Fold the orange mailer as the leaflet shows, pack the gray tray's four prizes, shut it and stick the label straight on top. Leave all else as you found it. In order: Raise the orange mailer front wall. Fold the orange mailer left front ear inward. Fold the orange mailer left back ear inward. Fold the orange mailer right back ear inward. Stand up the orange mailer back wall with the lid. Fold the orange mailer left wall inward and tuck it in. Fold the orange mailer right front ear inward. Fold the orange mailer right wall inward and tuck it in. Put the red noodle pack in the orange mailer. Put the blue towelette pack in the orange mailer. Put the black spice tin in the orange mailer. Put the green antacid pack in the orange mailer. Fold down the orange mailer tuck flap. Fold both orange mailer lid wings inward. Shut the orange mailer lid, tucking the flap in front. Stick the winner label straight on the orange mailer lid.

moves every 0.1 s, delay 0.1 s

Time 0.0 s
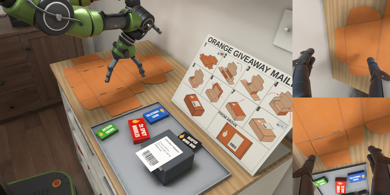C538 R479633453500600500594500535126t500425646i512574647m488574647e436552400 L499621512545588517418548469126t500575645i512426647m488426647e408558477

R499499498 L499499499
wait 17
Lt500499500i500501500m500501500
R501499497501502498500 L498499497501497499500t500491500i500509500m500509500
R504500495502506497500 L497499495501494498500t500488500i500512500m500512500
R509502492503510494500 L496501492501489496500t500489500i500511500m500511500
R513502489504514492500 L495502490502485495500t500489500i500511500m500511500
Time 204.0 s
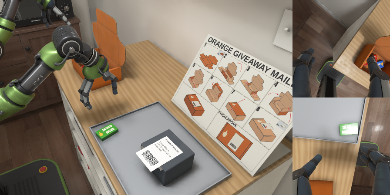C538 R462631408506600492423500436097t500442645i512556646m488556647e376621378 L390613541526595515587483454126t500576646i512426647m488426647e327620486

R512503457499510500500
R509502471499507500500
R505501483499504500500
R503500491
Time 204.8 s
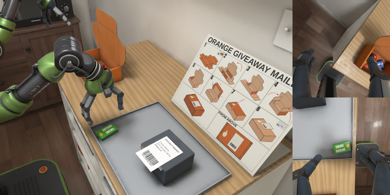C538 R466632395506599491416500445097t500442645i512556646m488556647e376621378 L390613541526595515587483454126t500576646i512426647m488426647e327620486

hold
hold
R499499500
hold
hold
R499500500
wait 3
L500500499
R499500499e497493499 Le497494495
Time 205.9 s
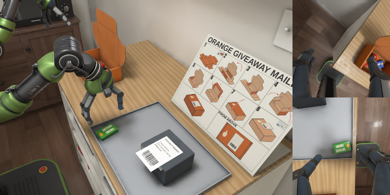C538 R466632396506599491416500445097t500442645i512556646m488556647e375621378 L390613541526595515587483454126t500576646i512426647m488426647e327620486

Re494488499 Le495489491
Re491482498 L499500500e493484488
R499501499e490479498 Le492482486
Re489477498 Le491479485
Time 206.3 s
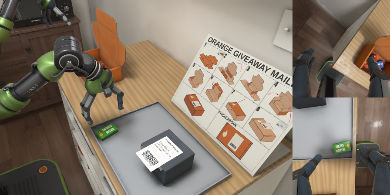C538 R466632395506599491416500445097t500442645i512556646m488556647e374618378 L390613541526595515587483454126t500576646i512426647m488426647e325617483

R499500500500500500500e489475498 L499500499e491477485
R499500500e489474498 Le491476485
Re490475498 Le492476486
R499500499e491476498 Le493478488
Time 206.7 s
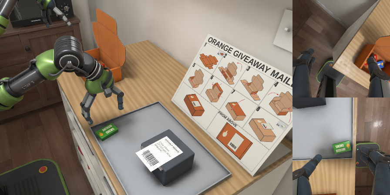C538 R466632396505599491416499445097t500442645i512556646m488556647e370609377 L390613541526595515587483454126t500576646i512426647m488426647e322609479

Re493479499 L499499499e494480490
R499499499e494482499 Le495483492
Re496487499 L499498499
hold
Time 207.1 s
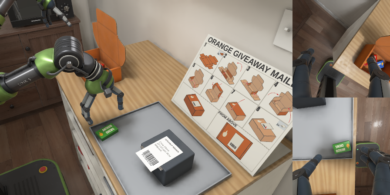C538 R466632395505599491416499445097t500442645i512556646m488556647e367602377 L390613541526595515587483454126t500576646i512426647m488426647e320602475

hold
hold
R499499500500497499500t500503500i500497500m500497500
R499500500500494499500t500512500i500489500m500489500
R499501499500489498500t500513500i500488500m500488500
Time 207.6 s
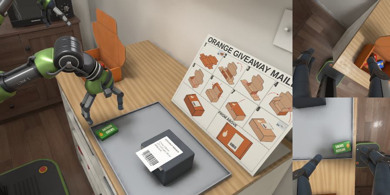C538 R466632396506599491417500444094t500444645i512555646m488555646e366600377 L390613541526595515587483454126t500576646i512426647m488426647e320601474

R499503499499484497500t500513500i500488500m500488500
R499504499499480496500t500506500i500494500m500494500
R498505499499478496500t500504500i500496500m500496500
R498505499499477496500t500503500i500497500m500497500
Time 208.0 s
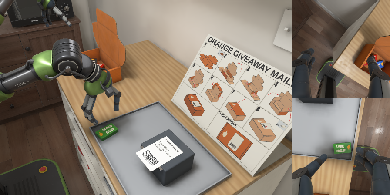C538 R466633396510599491427501431069t500457645i512543646m488543647e365600377 L390613541526595515587483454126t500576646i512426647m488426647e320601474

R498505499499477496500t500505500i500495500m500495500
R499504499500477496500t500503500i500498500m500498500
R499504499500477496500t500508499i500494499m500494499
R499504499500477496500t500502500i500498500m500498500
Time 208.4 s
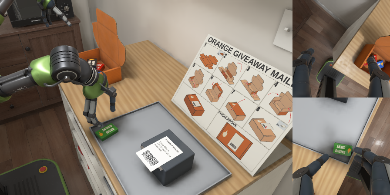C538 R466635395517598494449503414061t500461645i512539646m488539647e363600377 L390613541526595515587483454126t500576646i512426647m488426647e320601474

R499504499499477496500t500507500i500494500m500494500
R499505498499477496500t500497501i500500501m500500501
R499505498499477496500
R499505499499477496500t500496500i500502500m500502500
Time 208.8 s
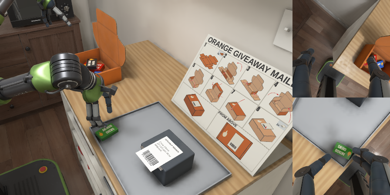C538 R466637395523597499475504403052t500466645i512535646m488535646e364600378 L390613541526595515587483454126t500576646i512426647m488426647e320601474

R499505499499477496500
R499504499499477496500
R499504498500477496500
R499504498500477496500
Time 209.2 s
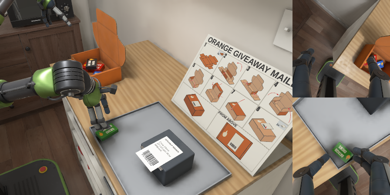C538 R466639395528596504503503400057t500462645i512537647m488537647e366600379 L390613541526595515587483454126t500576646i512426647m488426647e320601474

R499505499499477496500
R499505499499478496500
R499504499499479497500
R499503499499483498500
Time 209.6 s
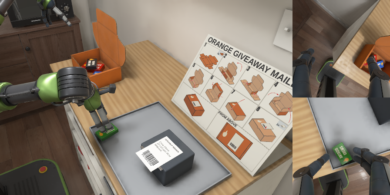C538 R466640395530595512531502405058t500462645i512537646m488537647e369600379 L390613541526595515587483454126t500576646i512426647m488426647e320601474

R499502499499488498500
R499501499500494499500
R499500499500497500500
R499500499500499500500
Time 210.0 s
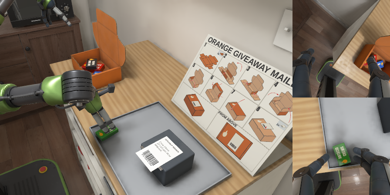C538 R466641395530594516546500411058t500462645i512537646m488537647e372600379 L390613541526595515587483454126t500576646i512426647m488426647e320601474

L499500500
hold
R499499500
hold
R499500500
R499503499500498501500
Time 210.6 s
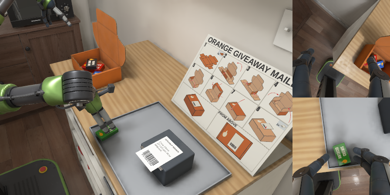C538 R466642395530594516547500412058t500462645i512537646m488537647e372600379 L390613541526595515587483454126t500576646i512426647m488426647e320601474

R499508499499495501500
R499513499499493502500
R498518499499492502500
R498519499499493502500
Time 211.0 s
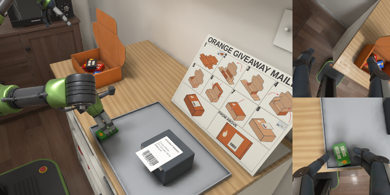C538 R466645395528595517552500415058t500462645i512537646m488537647e373601379 L390613541526595515587483454126t500576646i512426647m488426647e320601474

R498518499499494501500
R499513500
R499509500
hold
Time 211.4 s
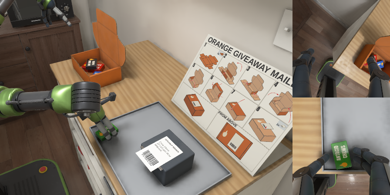C538 R465651395525595518557500418058t500462645i512537646m488537647e375601378 L390613541526595515587483454126t500576646i512426647m488426647e320601474

hold
hold
Rt500504500i500496500m500496500
Rt500505500i500495500m500495500
Rt500505500i500495500m500495500
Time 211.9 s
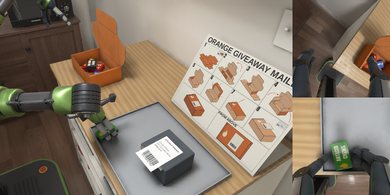C538 R465652395525595518557500418055t500464645i512535646m488535647e375601378 L390613541526595515587483454126t500576646i512426647m488426647e320601474

Rt500505500i500495500m500495500
Rt500505500i500495500m500495500
Rt500505500i500495500m500495500
Rt500505500i500495500m500495500
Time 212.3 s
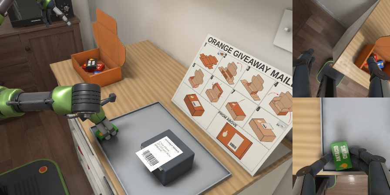C538 R465652395525595518557500418043t500470645i512530647m488530647e375601378 L390613541526595515587483454126t500576646i512426647m488426647e320601474

Rt500500501i500495500m500499500
Rt500499500i500495500
Rt500503499i500499499m500498499
Rt500509498i500497499m500494499
Rt500514496i500493498m500491498
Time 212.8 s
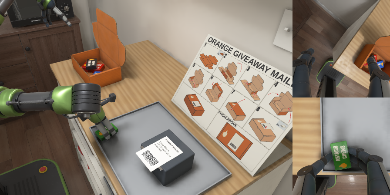C538 R465652395525595518557500418039t500471645i512526646m488528647e375601378 L390613541526595515587483454126t500576646i512426647m488426647e320601474

Rt500515496i500491498m500489498
Rt500513496i500490497
Rm500488497
hold
Ri500490498
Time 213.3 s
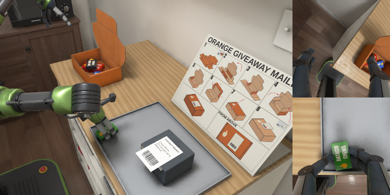C538 R465652395525595518557500418037t500473645i512526646m488528647e375601378 L390613541526595515587483454126t500576646i512426647m488426647e320601474

hold
R499499500
R499495502
R498491506500501500500
R496484516500504500500
R493479529500507500500
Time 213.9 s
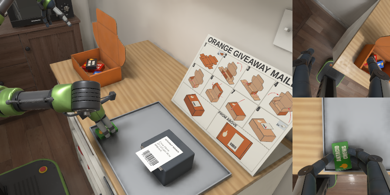C538 R465650396526595517557500418034t500474644i512522646m488528647e375601378 L390613541526595515587483454126t500576646i512426647m488426647e320601474

R491476543500510500500i500494498m500487496
R488476554501513500500
R487476560501514500500
R487477562501514500500
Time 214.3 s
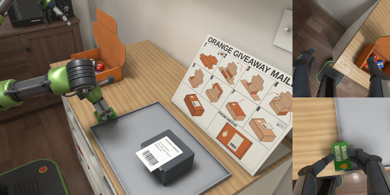C538 R462642411527595513546499411034t500474644i512522646m488528646e371600378 L390613541526595515587483454126t500576646i512426647m488426647e320601474

R487478563501514500500
R487479564501515499500
R487480565501515499500
R487481565501515499500
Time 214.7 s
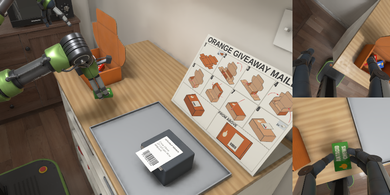C538 R458635433529595508529499404033t500475644i512522646m488527646e370600376 L390613541526595515587483454126t500576646i512426647m488426647e320601474

R487483565502514500500
R487485565502514500500
R486488566501514500500
R486491566501515499500
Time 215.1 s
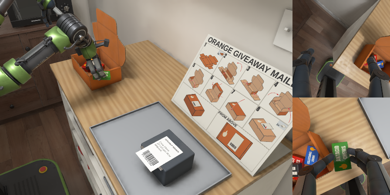C538 R454629456530595503512499401032t500475644i512522645m488527646e377601379 L390613541526595515587483454126t500576646i512426647m488426647e320601474

R487499563501515499500
R488508558501514500500
R490521547501512500500
R492531535501509500500
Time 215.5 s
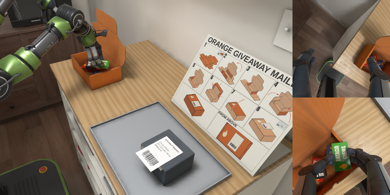C538 R450630478531595498494499400032t500476644i512522645m488527646e385599391 L390613541526595515587483454126t500576646i512426647m488426647e320601474

R495537520501506500500
R497538508
R499532501
R499525499
